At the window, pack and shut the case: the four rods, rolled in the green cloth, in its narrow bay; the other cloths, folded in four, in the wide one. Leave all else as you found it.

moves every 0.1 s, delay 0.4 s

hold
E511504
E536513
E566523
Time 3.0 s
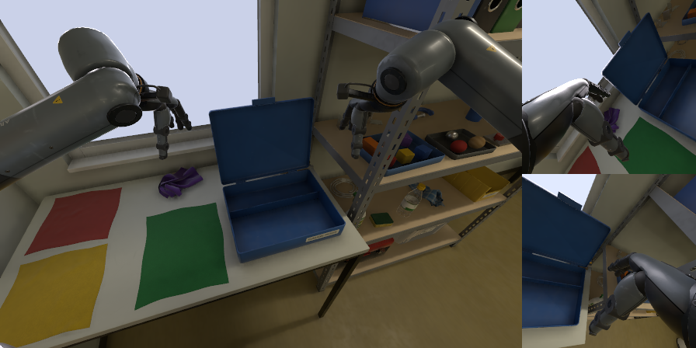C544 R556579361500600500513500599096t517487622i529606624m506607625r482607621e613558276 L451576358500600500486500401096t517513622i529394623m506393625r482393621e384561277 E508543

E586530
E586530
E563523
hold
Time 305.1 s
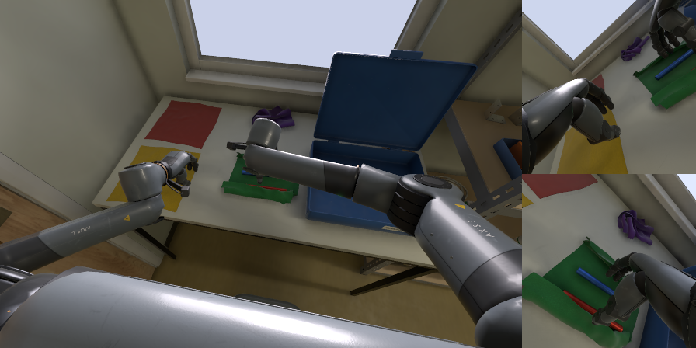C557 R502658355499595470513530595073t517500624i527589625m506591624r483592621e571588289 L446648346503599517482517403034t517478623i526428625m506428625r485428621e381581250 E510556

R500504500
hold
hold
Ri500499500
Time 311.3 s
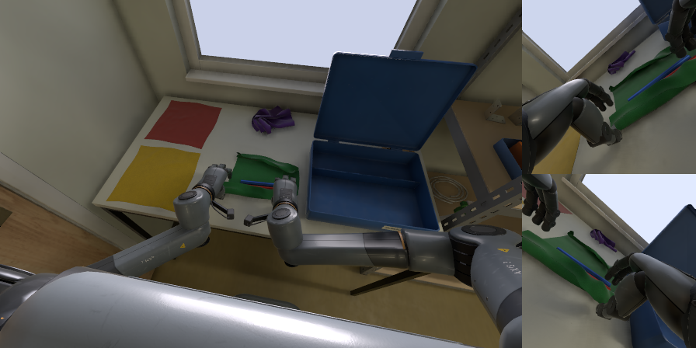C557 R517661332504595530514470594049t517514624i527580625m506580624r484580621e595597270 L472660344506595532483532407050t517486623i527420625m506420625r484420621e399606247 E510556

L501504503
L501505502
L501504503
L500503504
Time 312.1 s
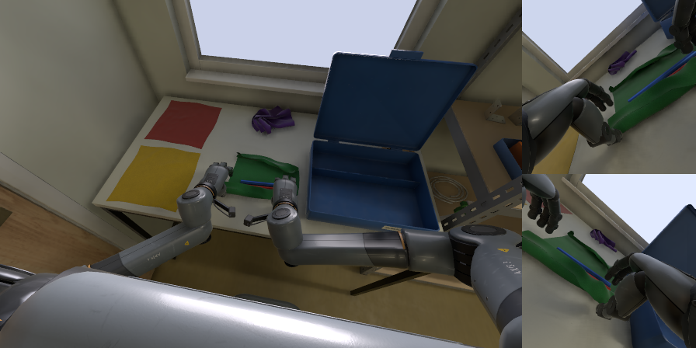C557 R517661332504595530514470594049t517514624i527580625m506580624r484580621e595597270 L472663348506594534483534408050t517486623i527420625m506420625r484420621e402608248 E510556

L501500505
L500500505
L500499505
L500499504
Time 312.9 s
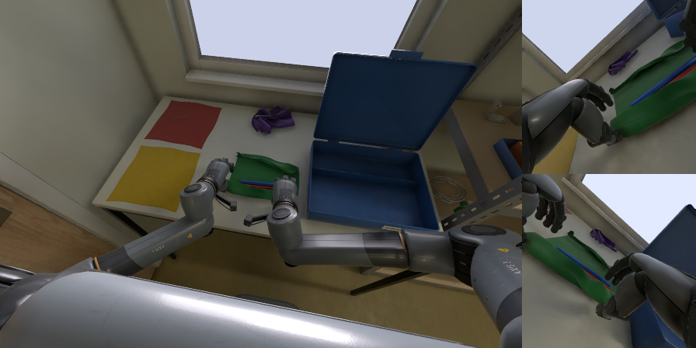C557 R517661332504595530514470594049t517514624i527580625m506580624r484580621e595597270 L473663352506594534483534408050t517486623i527420625m506420625r484420621e403609251 E510556

hold
L500500500501500500500
L501499501502500499500
L501499501503500499500
L500498501504500499500
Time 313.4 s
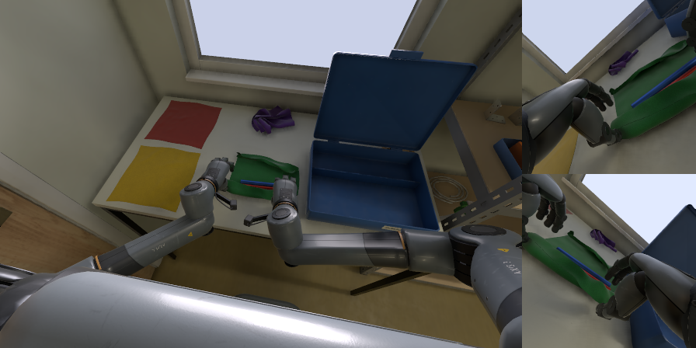C557 R517661332504595530514470594049t517514624i527580625m506580624r484580621e595597270 L473663353506594534483534408050t517486623i527420625m506420625r484420621e404609252 E510556

L500498502505500499500
L501498502505500499500
L501498501504500499500e502501497
L500498501503500500500
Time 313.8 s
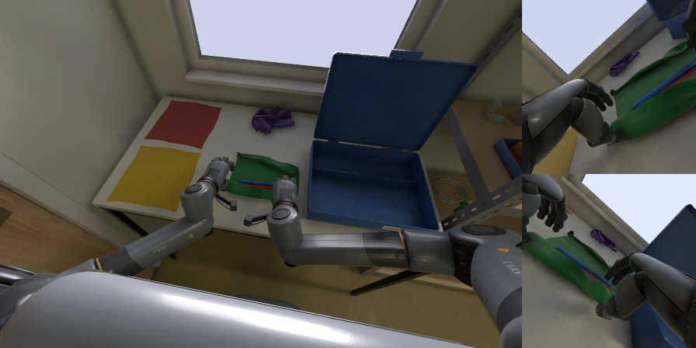C557 R517661332504595530514470594049t517514624i527580625m506580624r484580621e595597270 L473663353507593537483537409050t517486623i527420625m506420625r484420621e404610250 E510556

L500499501503500500500
hold
L500500500
hold
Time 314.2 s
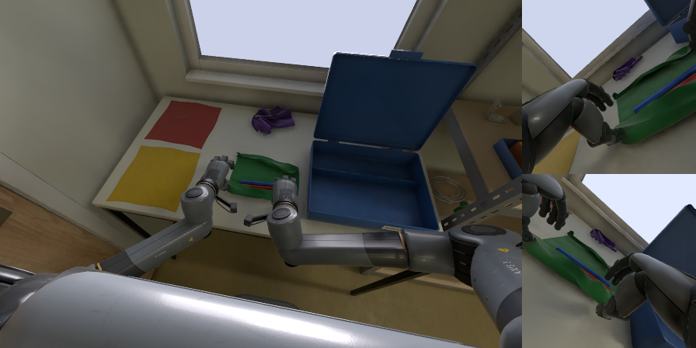C557 R517661332504595530514470594049t517514624i527580625m506580624r484580621e594597270 L473662354508590543484543411050t517486623i527420625m506420625r484420621e406611248 E510556

hold
hold
hold
L501500500
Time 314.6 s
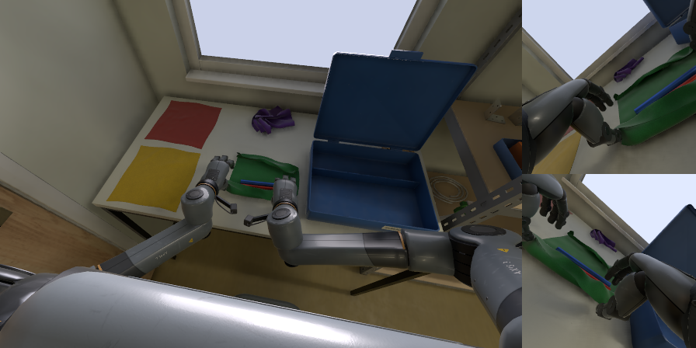C557 R517662332504595530514470594049t517514624i527580625m506580624r484580621e594597270 L473662355508589545484545412050t517486623i527420625m506420625r484420621e406612247 E510556

L502500500
L504500499
L504499499500501499500
L504499499
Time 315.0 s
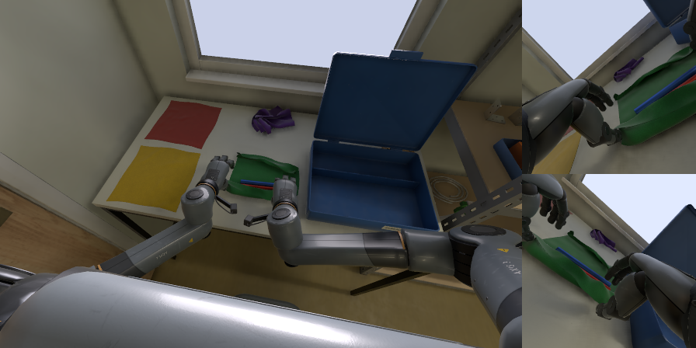C557 R517662332504595530514470594049t517514624i527580625m506580624r484580621e594597270 L473662355508589545484545412050t517486623i527420625m506420625r484420621e406612247 E510556

L502500499
hold
hold
L500501499t500496500i500503500m500503500r500503500
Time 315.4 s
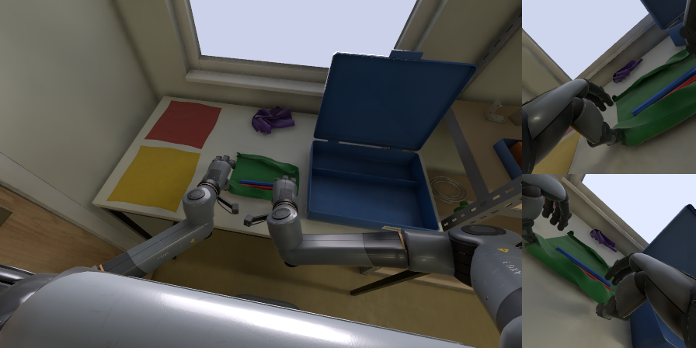C557 R517662332504595530514470594049t517514624i527580625m506580624r484580621e594597270 L475661354509589545484545412050t517486623i527420625m506420625r484420621e407612247 E510556

L500501497t500493500i500505500m500505500r500505500
L500501497m500505500
L500501497i499506500m500505500r500505500
L499502497t500496500i499506500m500505500r500505500
L499502497i499506500m500505500r500505500
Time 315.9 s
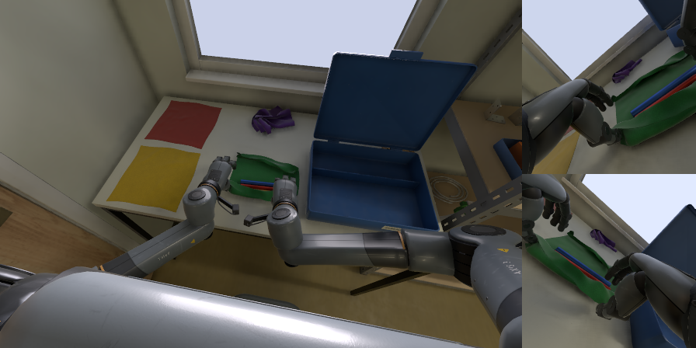C557 R517662332504595530514470594049t517514624i527580625m506580624r484580621e594597270 L475662354509589544484545412047t517485623i526421625m506421625r485421621e407612247 E510556

L500501497t500497500i499507500m500505500r500506500
L500501496500499501500t500496500i499507500m500505500r500505500
L500501496i499507500m500505500r500506500
L500501497t500496500i499507500m500505500r500506500
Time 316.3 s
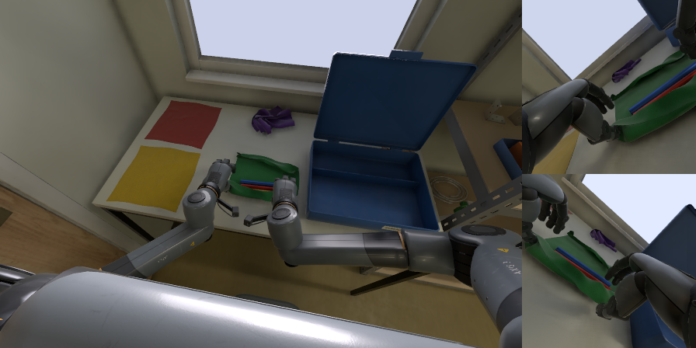C557 R517662332504595530514470594049t517514624i527580625m506580624r484580621e594597270 L475662353509589544484545412036t517479624i526428625m506427625r485426621e407612246 E510556

L499501497t500496500i499507500m500506500r500506500
L499502497t500496500i499507500m500506500r501506500
L500502497t500496500i499507499m500506500r501506500
L500501497t500495500i499507499m500506500r501506500
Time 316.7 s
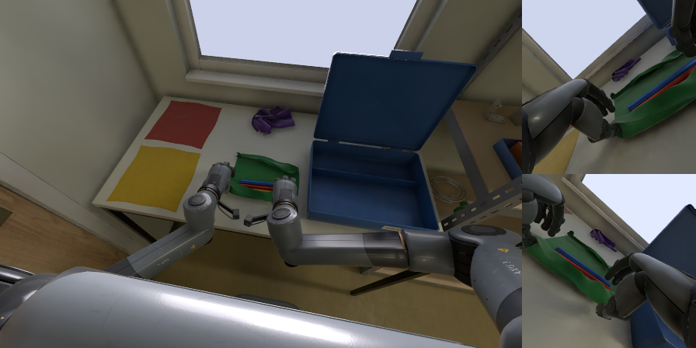C557 R517662332504595530514470594049t517514624i527580625m506580624r484580621e594597270 L475663351508589545484545412023t517475624i525437625m506434625r486434621e407612245 E510556

L500501497t500495500i499507499m500506500r501506500
L499501497t500495500m500506500r501506500
L500501498t500495500i500504499m500506499r501506500
Lt500495500m500506499r501506499
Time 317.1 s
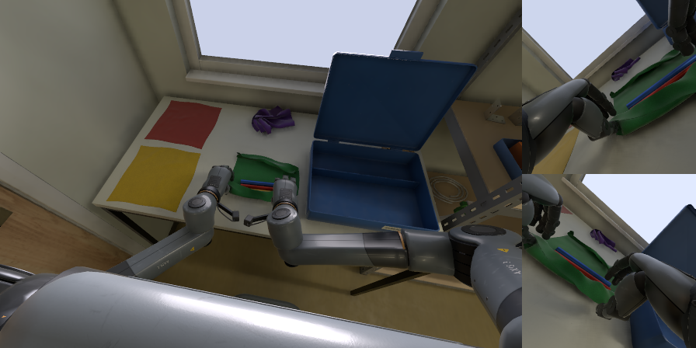C557 R517662332504595530514470594049t517514624i527580625m506580624r484580621e595597270 L475664350508589545484545412011t517470624i524445625m506441625r486441621e407613244 E510556

Lt500494500m500506500
L500500500t500494499
Lt500493499
Lt500493498m500502499r500501500
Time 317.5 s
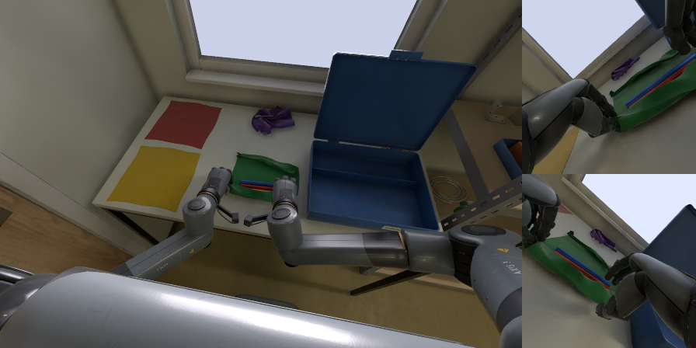C557 R517662332504595530514470594049t517514624i527580625m506580624r484580621e595597270 L475664349508589545484545412000t517465624i524450624m506448625r487449622e407612242 E510556

Lt502483494i499508497m500505497
Lt503474489i499514494m500508495
Lt504472487i499516493m500509495
Lt504473488
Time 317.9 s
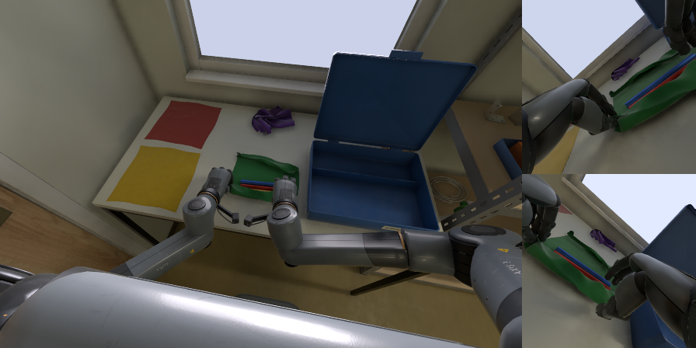C557 R517662332504595530514470594049t517514624i527580625m506580624r484580621e594597270 L475664349508589545484545412000t517463624i524449625m506451626r487452621e407612242 E510556

hold
L500499500
L499498500499500500500
L499495501497500501500
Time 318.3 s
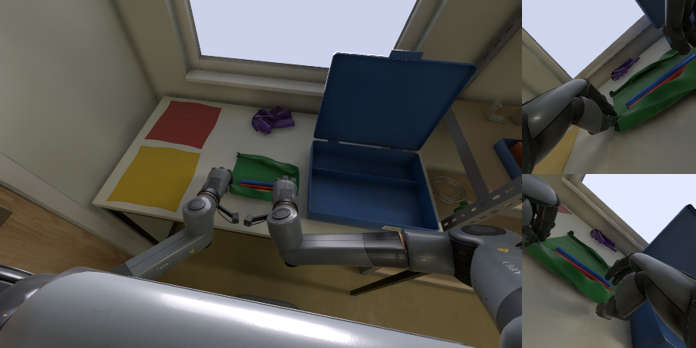C557 R517662332504595530514470594049t517514624i527580625m506580624r484580621e594597270 L474664349508589545484545412000t516460623i524450625m506453624r487452621e407612242 E510556

L499492502495500501500
L498490504494500501500
L498490504493500501500
L499489504491500501500
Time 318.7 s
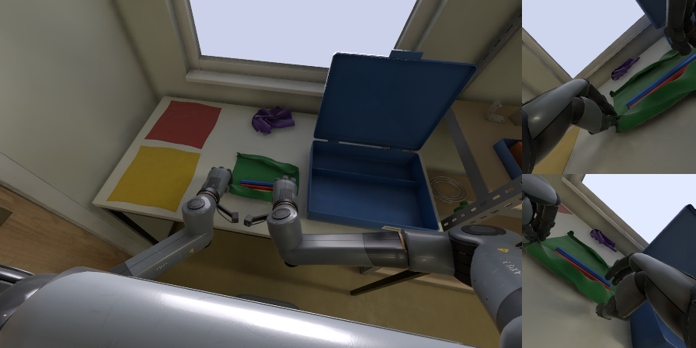C557 R517662332504595530514470594049t517514624i527580625m506580624r484580621e594597270 L474664349508589544484545412000t516460623i524450625m506453625r487452621e407612243 E510556

L499489504490500502500
L499490504490500502500
L500491503491500502500
L500492502493500502500e494492518
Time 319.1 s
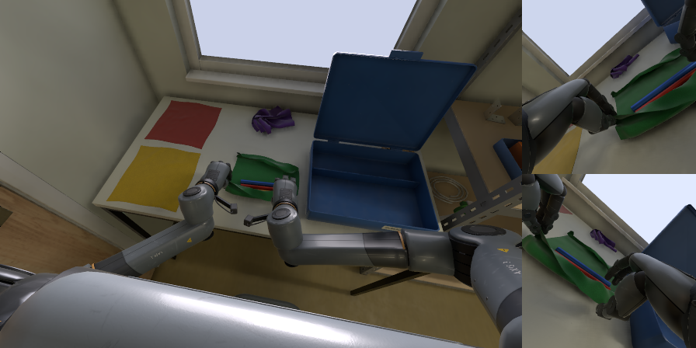C557 R517662332504595530514470594049t517514624i527580625m506580624r484580621e594597270 L474660350506594535484535408000t516459623i524449625m506453625r487453621e403610248 E510556

L500494501495500501500
L500498501496500500500
hold
hold
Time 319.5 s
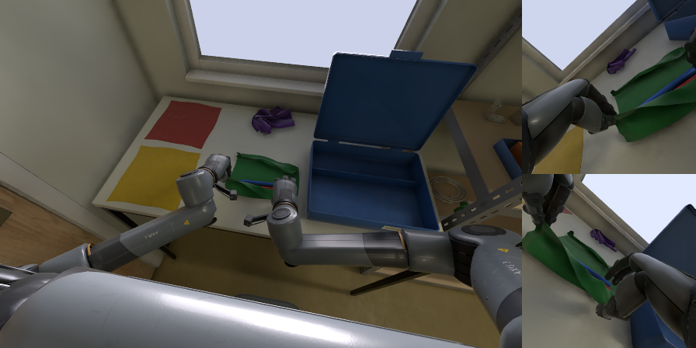C557 R517662332504595530514470594049t517514624i527580625m506580624r484580621e594597270 L473656351504598521483522404000t516458623i524449625m506452625r487453621e400606256 E510556

R499500500
R497499501500499500500 L500499500500502500500
R494499502499497501500 L500499500500505499500
R489498504498496503500 L500500501499507497500
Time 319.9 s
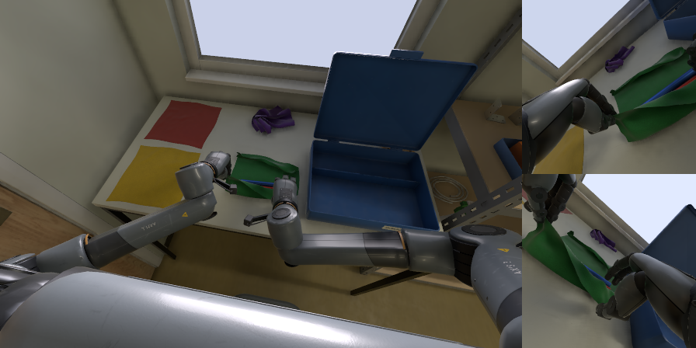C557 R517661332504595530514470594049t517514624i527580625m506580624r484580621e595597270 L473655351503598517482517403000t516458623i524449625m506452625r487453621e399604260 E510556

R486498506498495504500 L499500501498510497500
R483497507497493504500 L498500501498512496500
R480497508497493505500e495494509 L499500500498514495500
R479498508498493505500 L499499501498514495500
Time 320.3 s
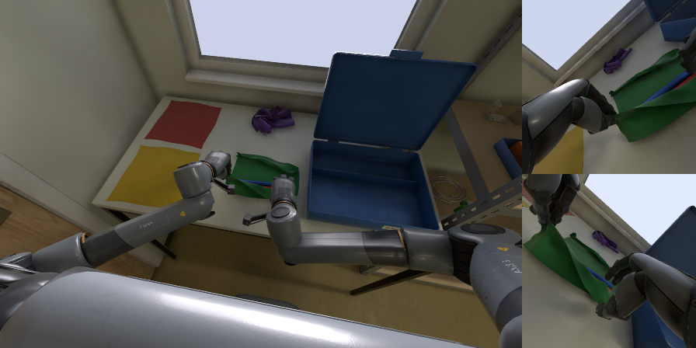C557 R515661333503596529512471595049t517514624i527580625m506580624r484580621e594597271 L473654351505598517478517404000t516458623i524449625m506452625r487453621e398603260 E510556

R479499508498493505500 L499499501497514495500
R480499509498493505500 L499500501497514495500
R481499509498493505500 L499499501498514495500
R482499508498494505500 L499499500498513496500
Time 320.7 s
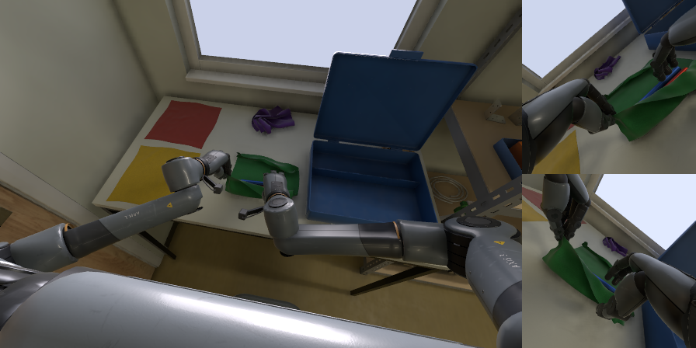C557 R506660336493597525505475597049t517514624i527580625m506580624r484580621e592596273 L473655351514598512461516409000t516458623i524449625m506451625r487453621e393596263 E510556

R484499507499495504500e494497507 L499499500498511496500
R488499505500496503500 L499500501498508497500
R492500503500497502500 L499500501499506498500
R496500502
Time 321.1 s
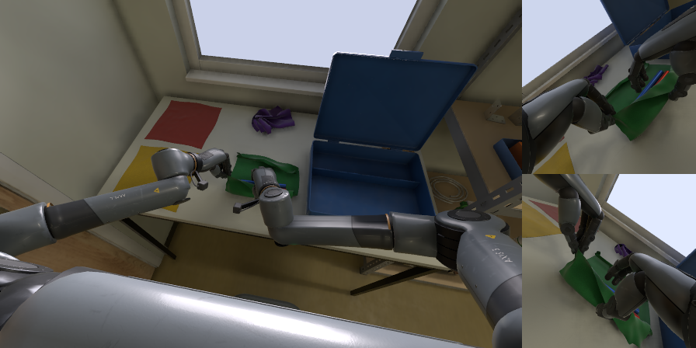C557 R497660339484597521496478598049t517514624i527580625m506580624r484580621e589595276 L474654351522597505444517419000t515457623i524450625m506451625r487453621e388585269 E510556

hold
hold
hold
R499500501
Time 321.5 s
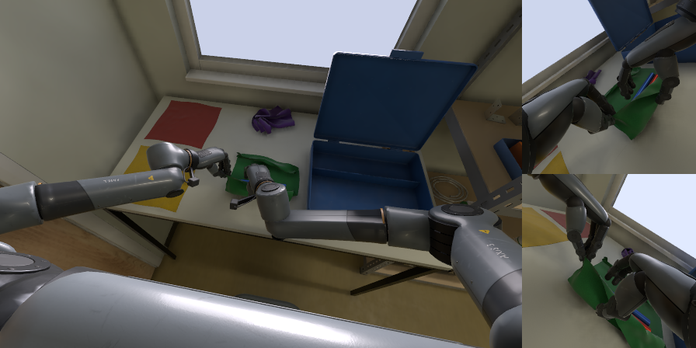C557 R493660341480596519492479597049t517514624i527580625m506580624r484580621e587595278 L473654351526597500436518425000t515457623i524450625m506451626r487453621e386576276 E510556

R498500502
R496501504
R494501505499500500500
R495500504
R497500503
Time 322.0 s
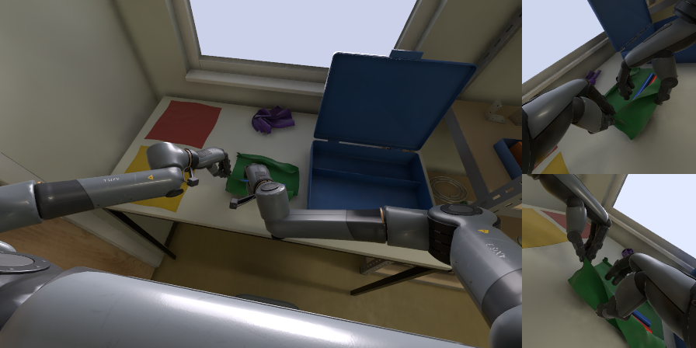C557 R492660342480596519492479597049t517514624i527580625m506580624r484580621e586595279 L473654351526597500436517425000t515457623i524450625m506451626r487453621e386576277 E510556

hold
hold
hold
hold
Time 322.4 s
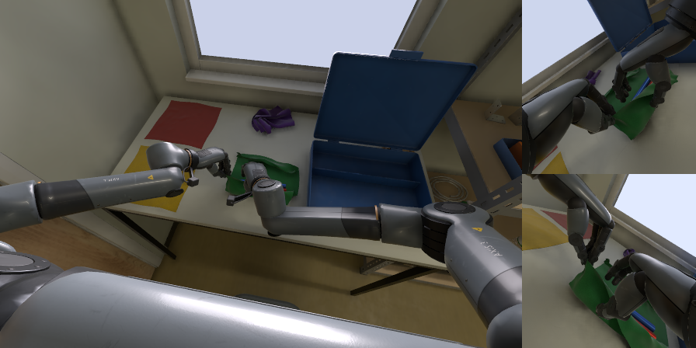C557 R490660344480596518492480598049t517514624i527580625m506580624r484580621e584595280 L473654351526597500436517425000t515457623i524450625m506451626r487453621e386576277 E510556

Rt500503500i500497500m500497500r500497500
Rt500505500i500495500m500495500r500495500
R500501500
Rt500504500i500495500m500495500r500495500
Rt500504500i500495500m500495500r500495500
Ri500495500m500495500r500495500
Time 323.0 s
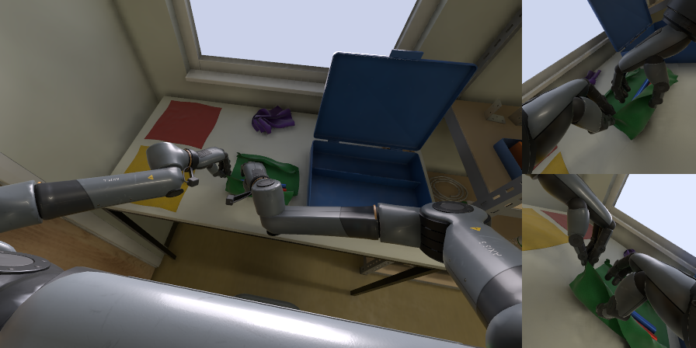C557 R490660344480596519492480598047t517515624i526579625m506579624r485579621e584595280 L473654351526597500436517425000t515457623i524450625m506451626r487453621e386576277 E510556

Rt500504500i500495500m500495500r500495500
Rt500504500i500495500m500495500r500495500
Rt500504500i500495500m500495500r500495500
Rt500504500i500495500m500495500r500495500
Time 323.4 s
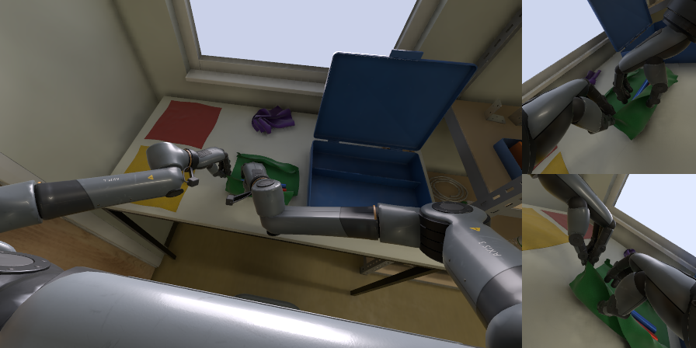C557 R490661344480596519492479598037t517520624i526573625m506573624r485573621e583595280 L473654351526597500436517425000t515457623i524450625m506451626r487453621e386576277 E510556

Rt500504500i500495500m500495500r500495500
Rt500505500i500495500m500495500r500495500
Ri500495500m500495500r500495500
Rt500505500i500495500m500495500r500495500
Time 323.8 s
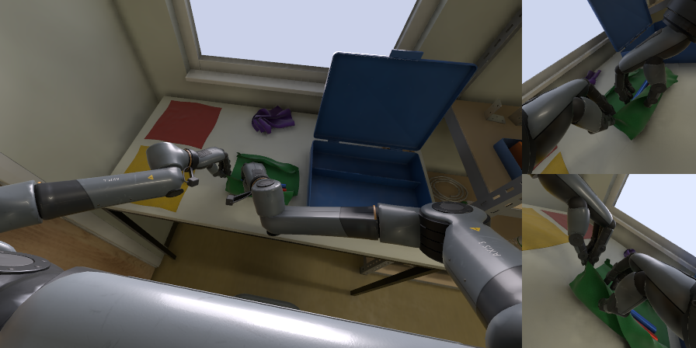C557 R490661344480596519492480598025t517524624i525566625m506566624r486567621e583595280 L473654351526597500436517425000t515457623i524450625m506451626r487453621e386576277 E510556

Rt500505500i500495500m500495500r500495500
Rt500505500i499495500m500495500r500495500
Rt500505500i499494500m500495500r500495500
Rt500505500i499494500m500495500r500495500
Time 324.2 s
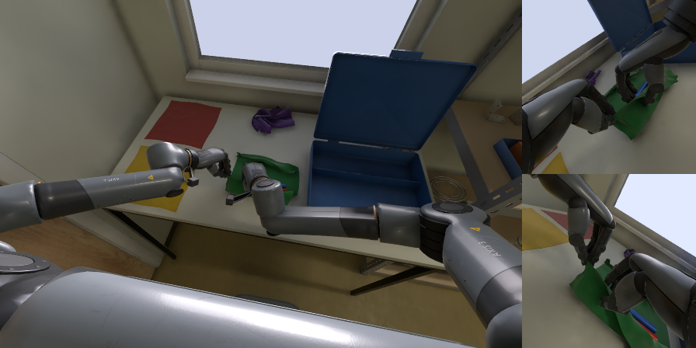C557 R490661344480596519492480598015t517529624i525561625m506560624r486561621e583595280 L473654351526597500436517425000t515457623i524450625m506451626r487453621e386576277 E510556

Rt500505500i499494500m500495500r500495500
Rt500505500i499494499m500495500r500495500
Rt500506500m500495500r500495500
Rt500507500
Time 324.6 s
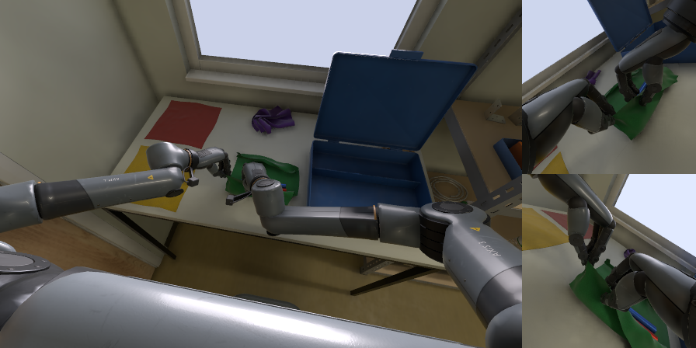C557 R490661344480596519492479598003t517535624i524555625m506554625r487555621e583595280 L473654351526597500436517425000t515457623i524450625m506451626r487453621e386576277 E510556

Rt500509497i499494498m500497498
Rt502520493i499487495m500493497
Rt503529487i499482492m500490495
Rt504531486i498481492m500490495
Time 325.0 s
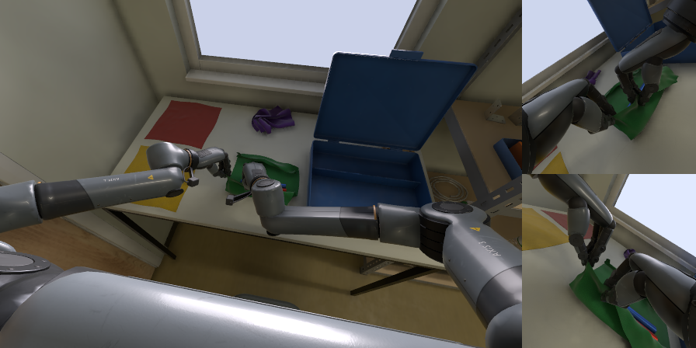C557 R490661344480596519492479598000t517537625i524551625m506550626r487549621e583595280 L473654351526597500436517425000t515457623i524450625m506451626r487453621e386576277 E510556

hold
hold
hold
R500500500500500501500
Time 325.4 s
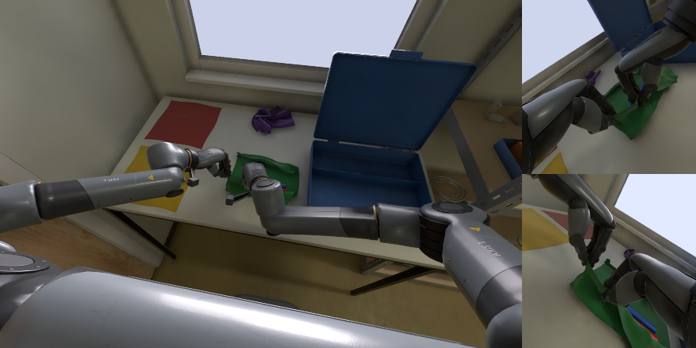C557 R490661344480596519492479598000t517538625i524550625m506549625r487548621e583595280 L473654351526596500436517425000t515457623i524450625m506451626r487453621e386576277 E510556

hold
R501501500
hold
hold
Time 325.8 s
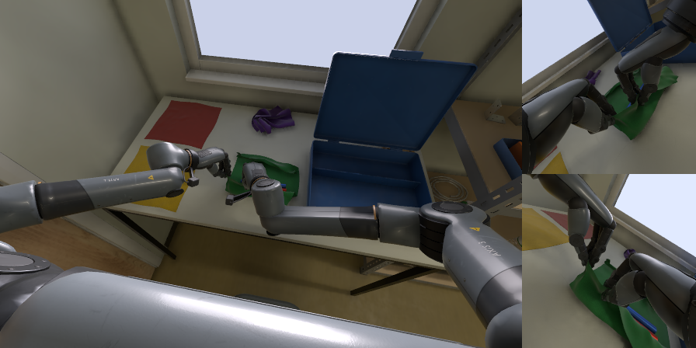C557 R490661344479596518492480598000t517538625i524550625m506549625r487548621e583595280 L473654351526596500436517425000t515457623i524450625m506451626r487453621e386576277 E510556

R500501500
hold
hold
hold
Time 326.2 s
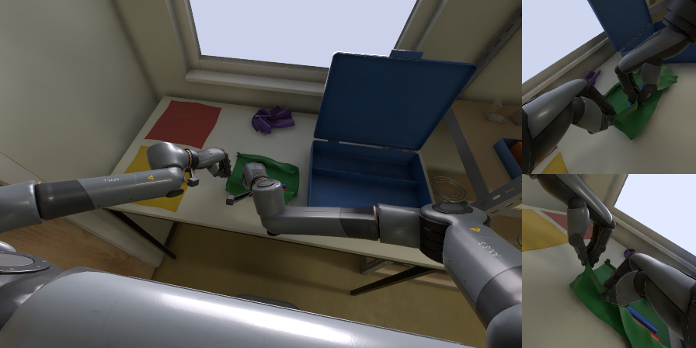C557 R490661344479596519492479598000t517538625i524550625m506549625r487548621e583595280 L473654351526596500436517425000t515457623i524450625m506451626r487453621e386576277 E510556

R501501500
hold
hold
R500500500
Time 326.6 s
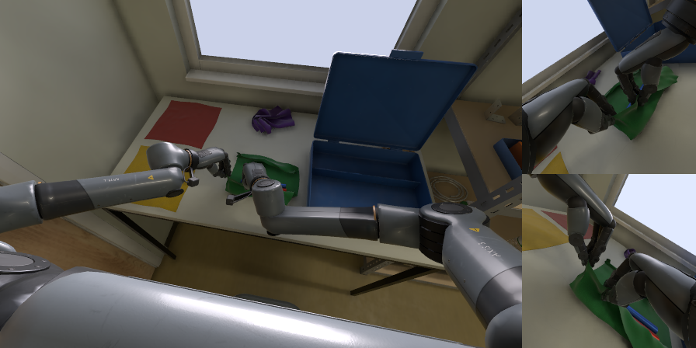C557 R490661344479596518492479598000t517538625i524550625m506549625r487548621e583595280 L473654351526597500436517425000t515457623i524450625m506451626r487453621e386576277 E510556

hold
hold
R500500500501500500500
hold
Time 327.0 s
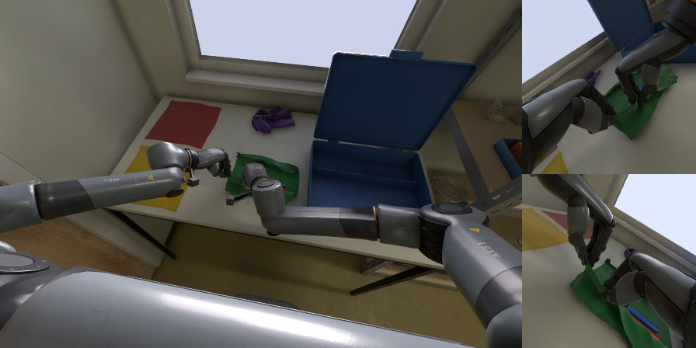C557 R490661344479596518492479598000t517538625i524550625m506549625r487548621e583596279 L473654351526596500436517425000t515457623i524450625m506451626r487453621e386576277 E510556

hold
hold
hold
R501499500
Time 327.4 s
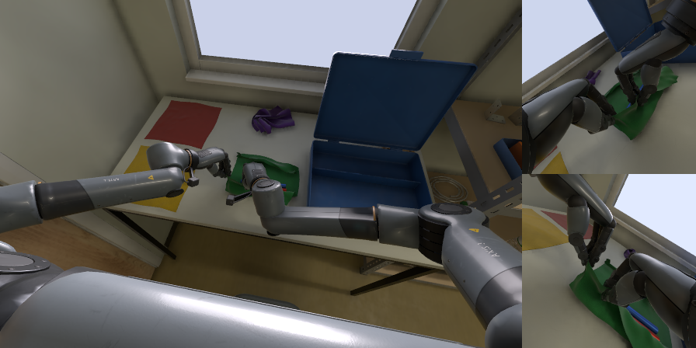C557 R490661344479596519492479597000t517538625i524550625m506549625r487548621e583596279 L473654351526597500436517425000t515457623i524450625m506451626r487453621e386576277 E510556

R501497500499500500500 L499499500
R501495501499501500500
R501494501499501500500 L500499501
R501493501498501500500
R501491502498501500500 L499500501
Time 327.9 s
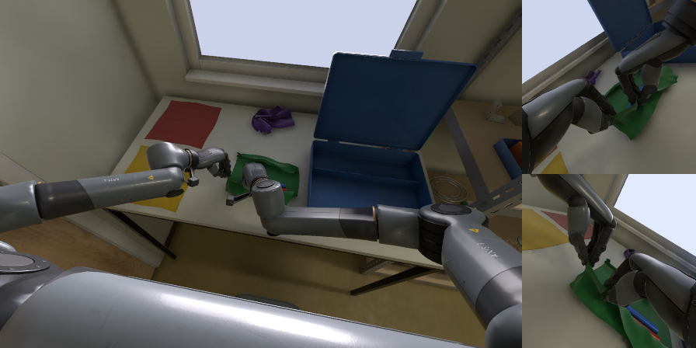C557 R490661344479596519492479597000t517538625i524550625m506549625r487548621e583596279 L473654351526597500436517425000t515457623i524450625m506451626r487453621e386576277 E510556

R501491502498501500500e502493505 L499500501
R501491502498501501500e502493505
R501491502498501501500 L499500502499501499500
R501490502498501500500
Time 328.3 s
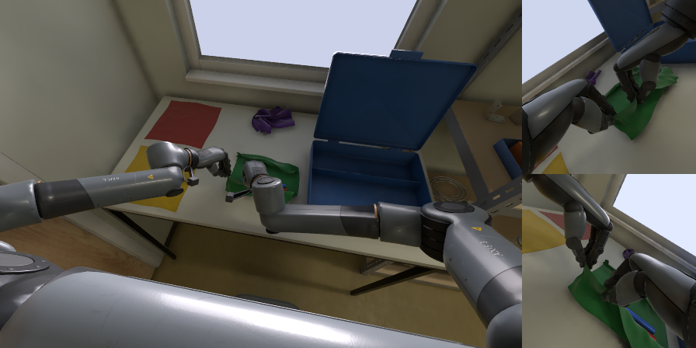C557 R490659345479596517494481598000t517538625i524550625m506549625r487548621e584595280 L473654352526596500436517425000t515457623i524450625m506451626r487453621e386576277 E510556

R501491502 L499500501500500500500
R501493501499501500500 L498501500
R501495500
R501496500499501500500 Lt505477489
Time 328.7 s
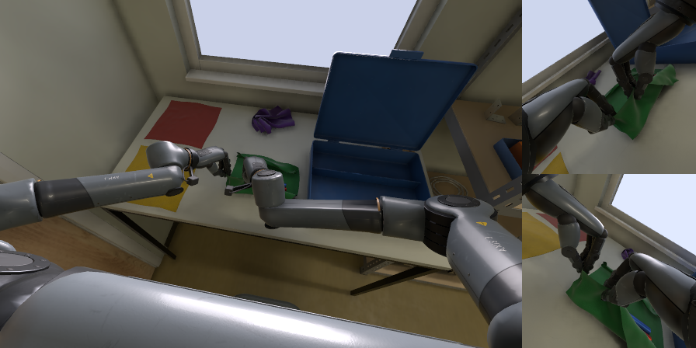C557 R490655345478597515495484599000t517538625i524550625m506549625r487548621e584592282 L473654352527596499436518425000t515457623i524450625m506451626r487453621e387575278 E510556

R502497501 L499501501
hold
hold
hold
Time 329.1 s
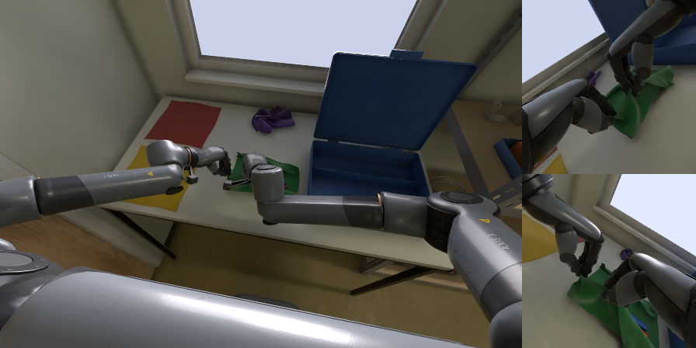C557 R490652346479597513497486599000t517539624i524551625m506549625r487548621e585591283 L473654352528596499436518425000t515457623i524449625m506451626r487453621e387574278 E510556

hold
hold
R501500500502500500500
R501502499503501500500 L497502499
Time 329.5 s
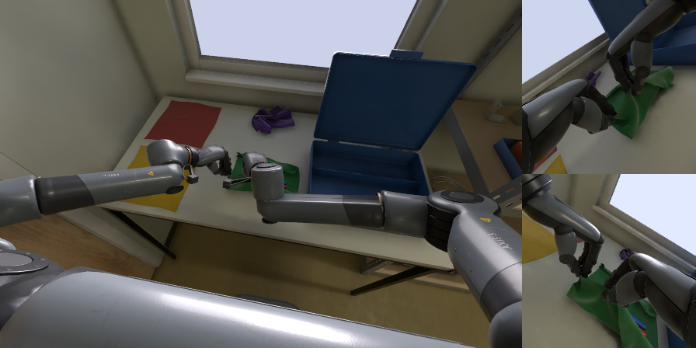C557 R490652346479597513497487599000t517539624i524551625m506549625r487548621e584591283 L474653353528596499436518425000t515457623i524449625m506451626r487453621e387574278 E510556

R501504499504502499500 L497502498
R501505499506502499500 L498501497
R501505499508502499500 L499501497
R500507498509503498500 L499501497
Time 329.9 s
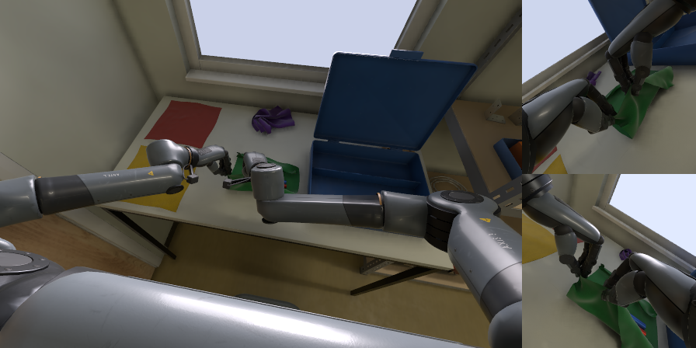C557 R490652346479597513497486599000t517539624i524551625m506549625r487548621e584591283 L474653353528596499436518425000t515457623i524449625m506451626r487453621e387574278 E510556

R500508498509503498500e493508496 L499501497500500501500
R500508498510503498500e493507497 L499500497
R500508498509503498500 L500500497
R500508499509503499500 L500500497
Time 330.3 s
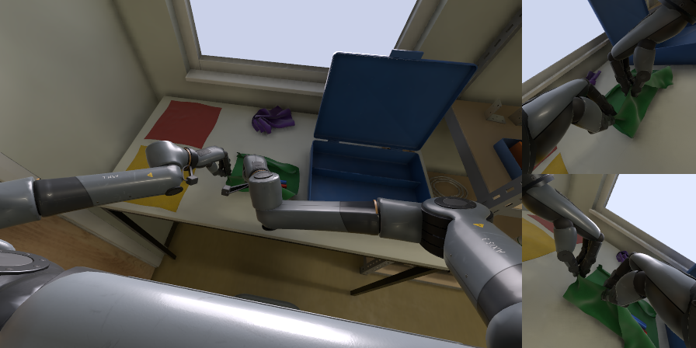C557 R491654346481596522500477597000t517539624i524551625m506549625r487548621e583594281 L473654352527596499436518425000t515457623i524449625m506451626r487453621e386574278 E510556

R500507499508503499500 L500500497500499500500
R500506499507503498500 L500500498
R500505499505502499500 L500500498
R499503499504501499500
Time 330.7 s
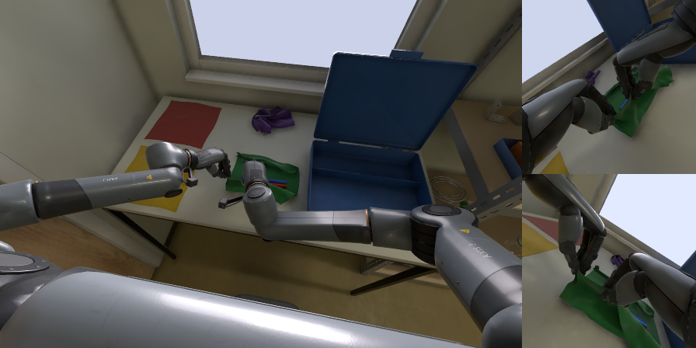C557 R491657346486592536504464593000t517539624i524550625m506549625r487548621e580597279 L473654350527596499436517425000t515457623i524449625m506451626r487453621e386575277 E510556

R500501500 L500500499
hold
hold
hold
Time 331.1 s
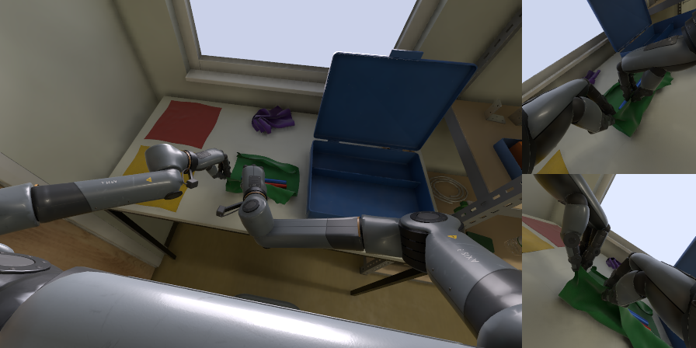C557 R491659346489588546507455589000t517539624i524550625m506549625r487548621e577601278 L473654350527596500437517425000t515457623i524449625m506451626r487453621e386576275 E510556

R501500501t503526489i499485494m500493496r500502500
R501500503t501511495i500498498m500503498r499508500
R501499505t500494499i501512500m500512501r499515500
R502499507t500488499i502516500m500515500r498519501
R504499507t500485500i502516499m500514500r499512500
